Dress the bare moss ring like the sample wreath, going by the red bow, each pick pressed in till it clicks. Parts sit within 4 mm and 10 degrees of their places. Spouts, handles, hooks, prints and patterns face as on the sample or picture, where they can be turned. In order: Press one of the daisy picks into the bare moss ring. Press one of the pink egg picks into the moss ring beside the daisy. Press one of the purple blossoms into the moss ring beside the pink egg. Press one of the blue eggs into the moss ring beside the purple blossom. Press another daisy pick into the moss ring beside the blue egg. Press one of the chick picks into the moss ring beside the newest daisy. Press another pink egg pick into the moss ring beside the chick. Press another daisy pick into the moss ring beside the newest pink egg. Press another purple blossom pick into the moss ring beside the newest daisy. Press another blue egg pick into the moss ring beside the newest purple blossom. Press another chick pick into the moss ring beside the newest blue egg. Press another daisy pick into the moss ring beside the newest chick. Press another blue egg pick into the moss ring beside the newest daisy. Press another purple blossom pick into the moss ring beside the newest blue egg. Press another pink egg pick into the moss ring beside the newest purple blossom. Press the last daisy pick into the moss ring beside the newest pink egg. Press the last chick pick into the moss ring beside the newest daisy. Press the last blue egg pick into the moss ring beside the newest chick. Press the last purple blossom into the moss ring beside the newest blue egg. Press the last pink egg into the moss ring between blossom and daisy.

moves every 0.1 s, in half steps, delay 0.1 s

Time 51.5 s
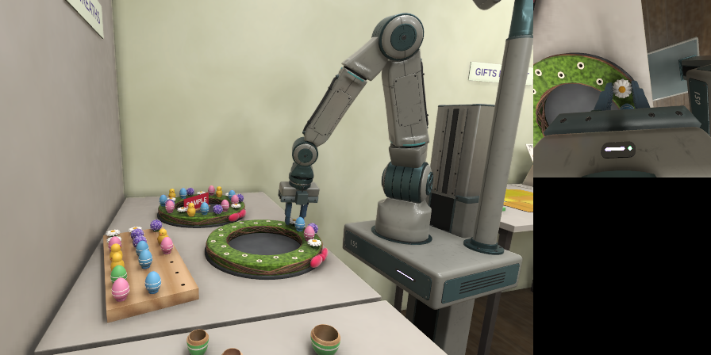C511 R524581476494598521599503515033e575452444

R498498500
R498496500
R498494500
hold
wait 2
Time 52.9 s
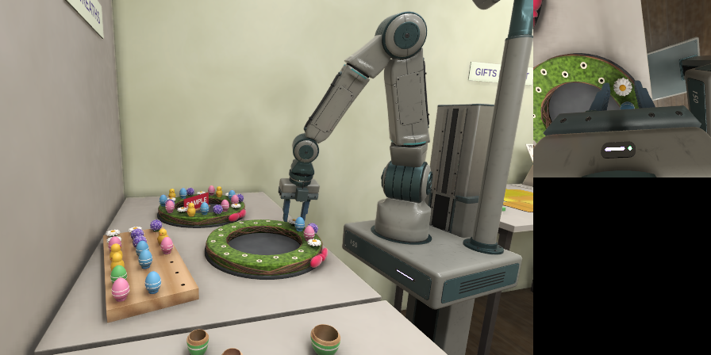C511 R524576476493598521599504515044e581450447

R486444495500496498495
R461462487502492498500
R436484475502490500500
R411500463502486500500
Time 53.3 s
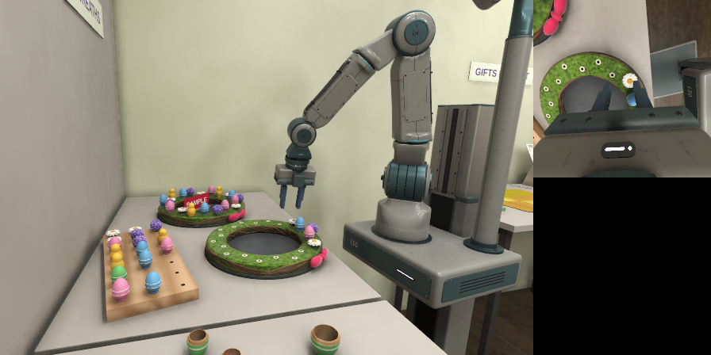C511 R516567473493597521598503520039e583450449

R396502456500482500500
R390502455500482498500
R390502453500482498500
R390502455500482500500
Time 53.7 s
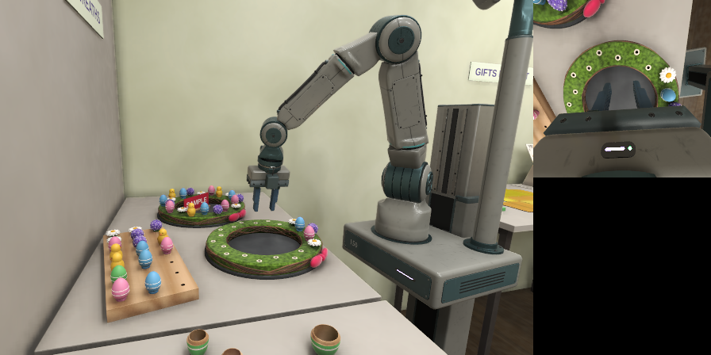C511 R494568464491597521595502532039e567457436

R390500455500482500500
R388500455500482500500
R388500453500480500500
R390500455500480502500
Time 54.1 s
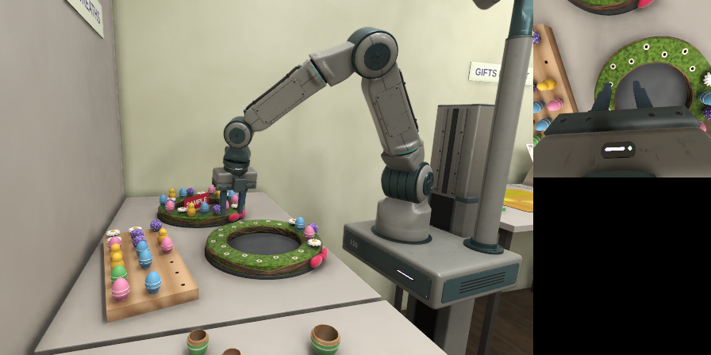C511 R474568456490597520591501542039e556464432

R390500457500482502500
R388500457500482500500
R390502457500482500500
R400506458500484500500
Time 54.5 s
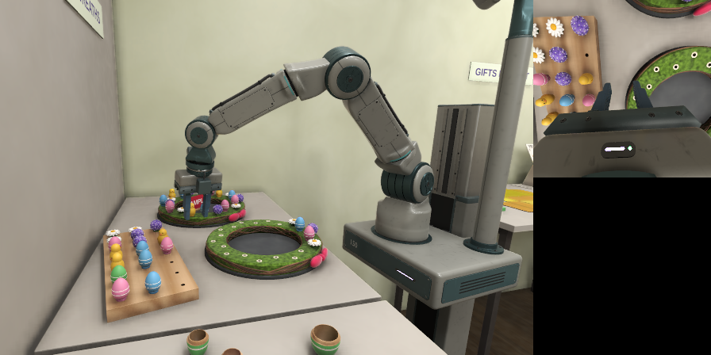C511 R449568446488597518583500555039e538479429

R413512463500486502500
R436518475500488502500
R459520485500492502500
R481512493
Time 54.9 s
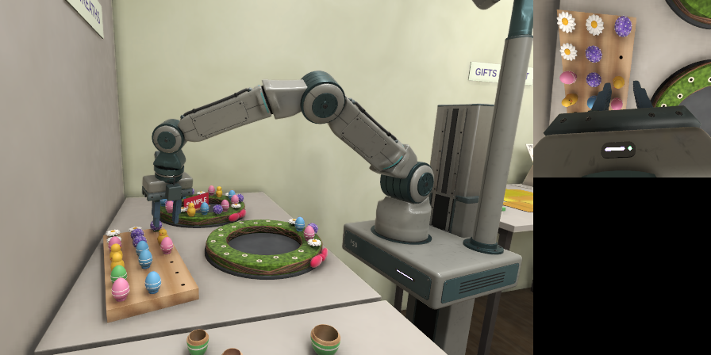C511 R435571441486597518578500562039e528491429

hold
hold
R500498500
R500504500
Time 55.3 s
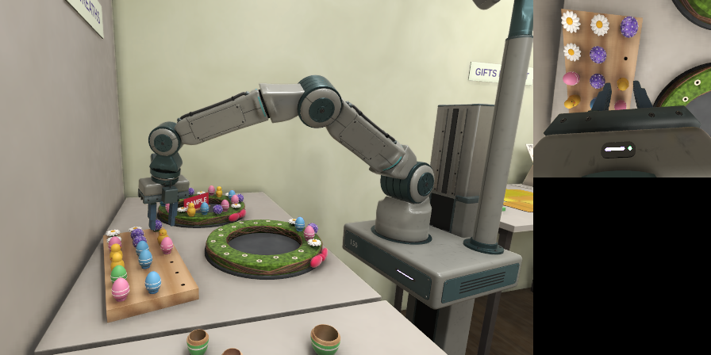C511 R434572440485597518578501562039e528491429

R500526500
R502550500
R502554500
R500538500
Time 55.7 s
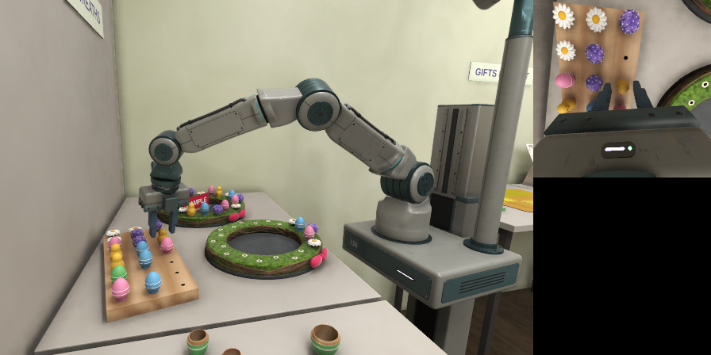C511 R434579440485597518578500562039e527493429

R500520502
hold
hold
R502498500500500500473
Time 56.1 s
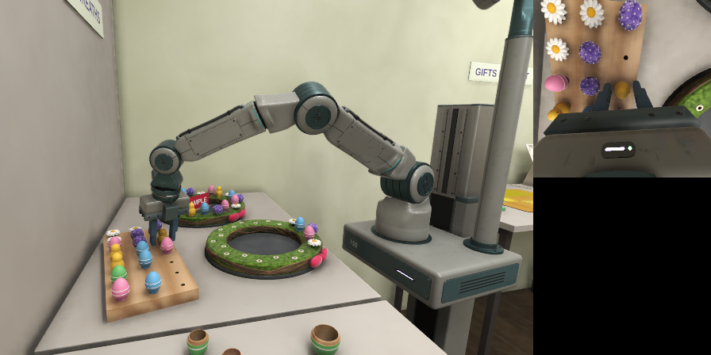C511 R434582440485597518578501562039e526495428

hold
hold
hold
R498496500
R500476500
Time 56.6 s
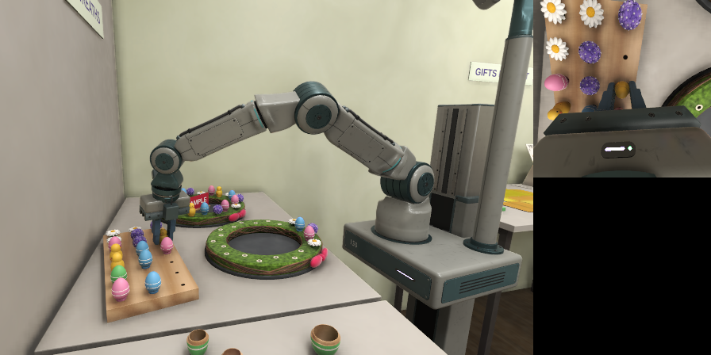C511 R434582440485597518578501562025e526495428

R502454502500498500500
R510428503500492500500
R521416510500484500500
R544426521500474500500
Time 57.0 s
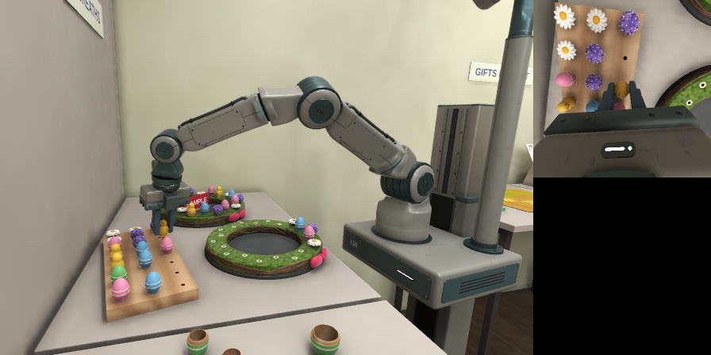C511 R435574440485597517577501564025e528491429

R565446531500468500500
R581472540500464498500
R588488543500462498500
R590500545500462500500
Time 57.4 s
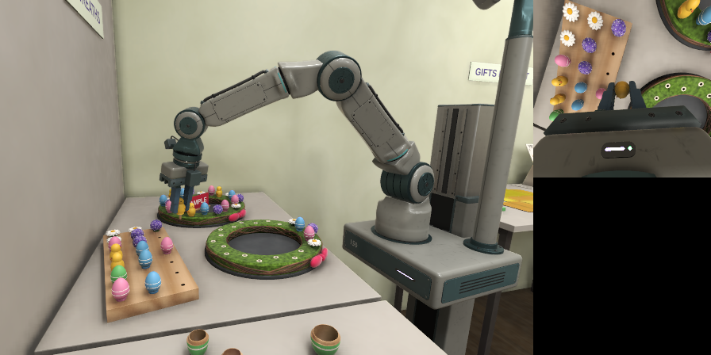C511 R449562447481597513559501581025e544471437

R592500545500462500500e567438541
R592500543500462500500
R592498545502464500500
R592500545502464498500
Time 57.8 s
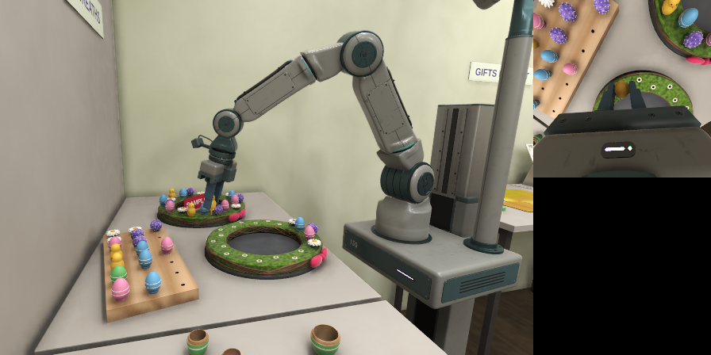C511 R466562455478597508538501593025e554461444

R592500545500462498500
R590500545500462498500
R592498545500462500500
R592498543500462500500
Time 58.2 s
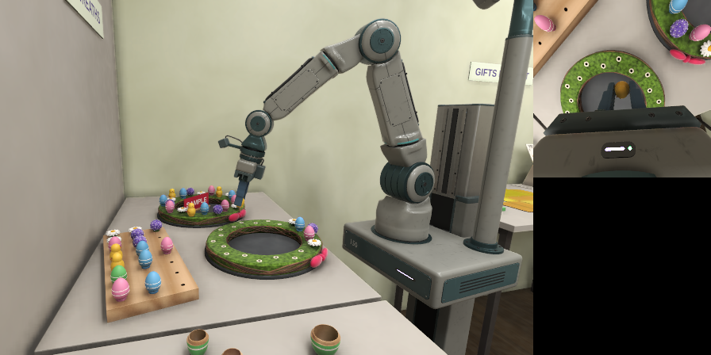C511 R484562464477597502512501599025e568453454

R590500543500462498500
R584508542500464498500
R575516538500466498500
R558534527502472500500
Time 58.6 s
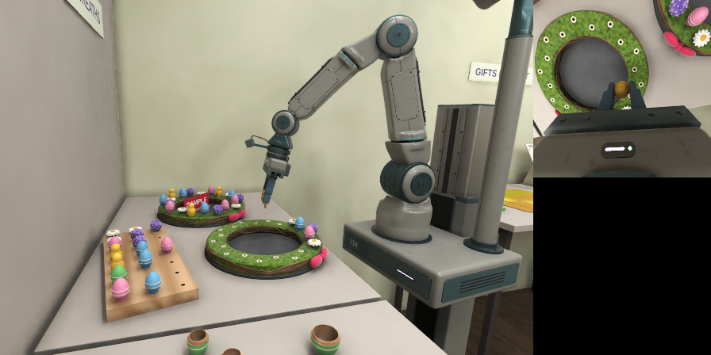C511 R503563472477597495485501599025e582448462

R540548519502482500500
R519552509
R506540506500498498500
R502520502500498500500
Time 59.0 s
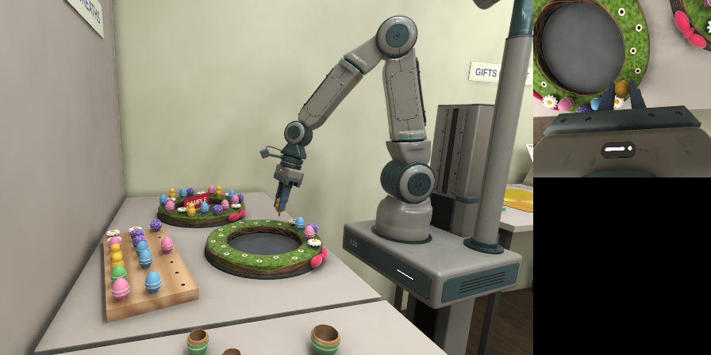C511 R512571476478597493472501596025e581449464

hold
R502500500
hold
hold
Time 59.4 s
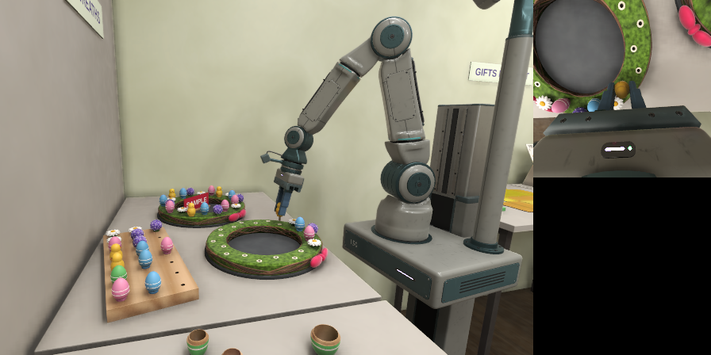C511 R512574477478597492471501596025e579449464

R500506500
R498514500
R498522500
R500522500
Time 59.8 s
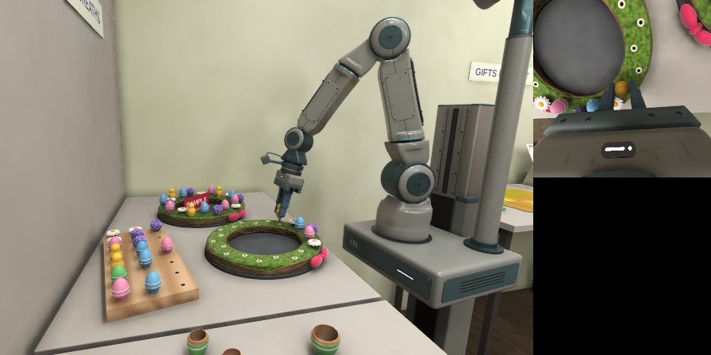C511 R512576477478597492471501596025e576450464

R502514500
hold
R500500500
hold
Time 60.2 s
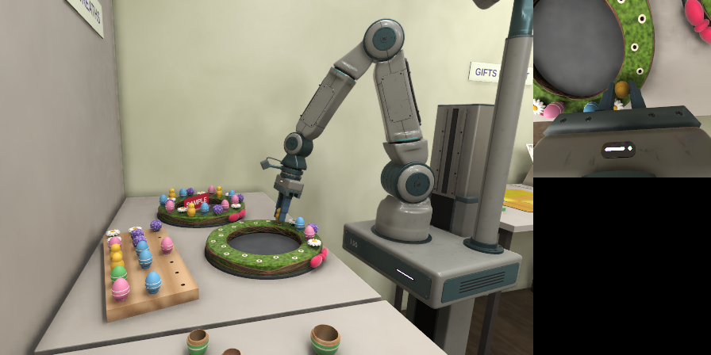C511 R512578477478597492471501596025e574450464

R500502500
R500510500
R500520500
R500526500
R500524502
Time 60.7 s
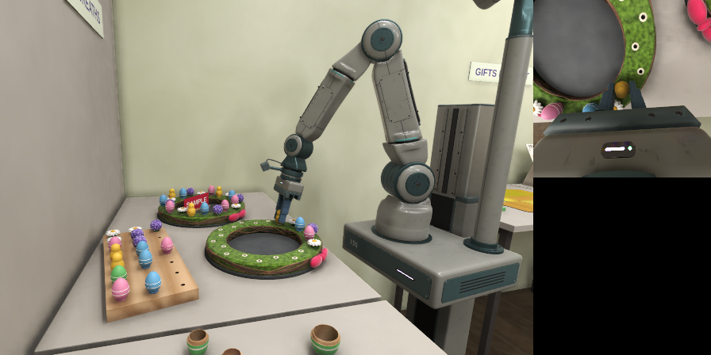C511 R512580477478597492471501596025e572451465

R500524500
hold
hold
R500510500
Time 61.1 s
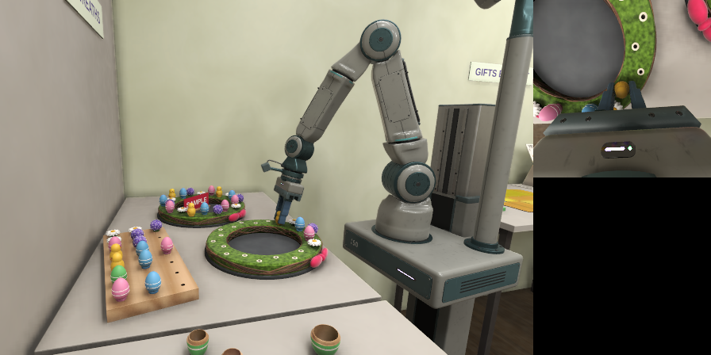C511 R512580477477597492471501596025e572451465

R500498500
R500494500
hold
hold
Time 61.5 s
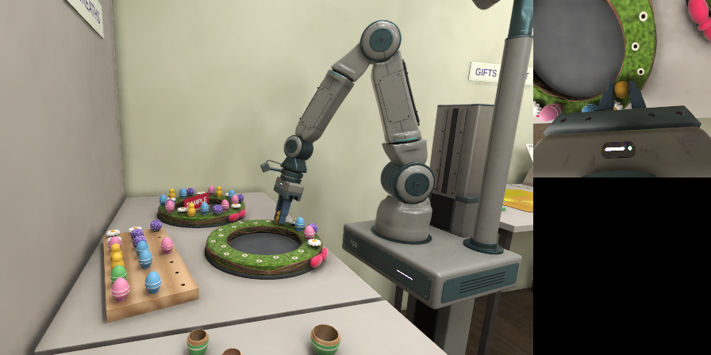C511 R512580477478597492471501596025e573451465

R500494500500500500511
hold
hold
hold
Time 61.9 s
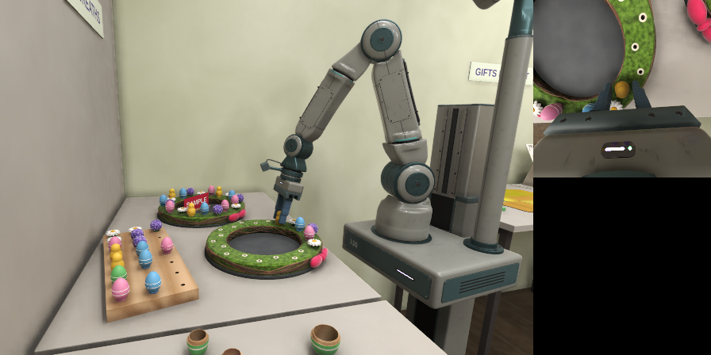C511 R512579477478597492471501596036e573451465

R500498500
R500478500
R498456500
R496442496500502500500
R489446493500504500505
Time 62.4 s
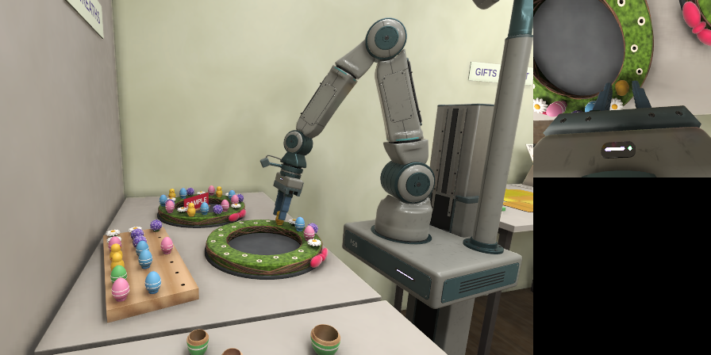C511 R512575477478597492471501596036e577450464

R470466478500506500500
R449488464498508502500
R428500450498512502500
R417502442500514502500
